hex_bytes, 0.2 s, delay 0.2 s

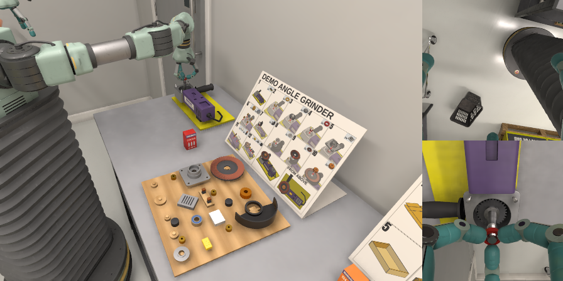R -122 538 1164, -3 100 3, -100 -3 2, 16, tips 0 -16 132, 14 7 132, -14 7 133. L -786 325 1147, 0 100 0, 95 0 -32, 142, tips 0 82 147, 71 -41 147, -71 -41 147. Base. Camera 663, 0 61 79, 100 0 0

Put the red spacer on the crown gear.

7FE802863800800800FE18008008008008008008008008008037FC802800800800000800800800800800800800800800800800800
